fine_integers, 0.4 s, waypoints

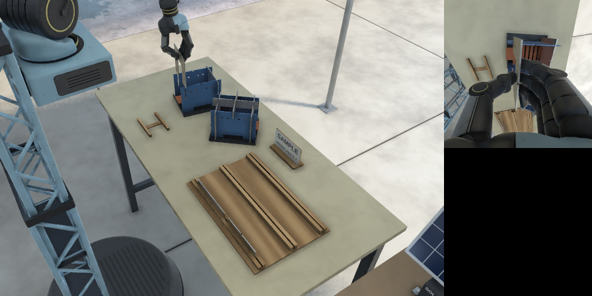R 581 307 1108, 12 -2 -99, 97 -22 12, 0, tips 0 -13 175, 30 8 178, 0 8 177, -30 7 178. Camera -106 -1020 1940, 41 61 -67, 83 -56 0
58099,30710,110791,23822,19008,1145,0,0,-1275,17505,3034,766,17792,0,760,17719,-3034,679,17796

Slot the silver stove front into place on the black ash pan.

58011,30570,109839,23696,18997,1255,0,0,1015,16282,3034,-731,17094,0,-364,17236,-3034,-904,17011
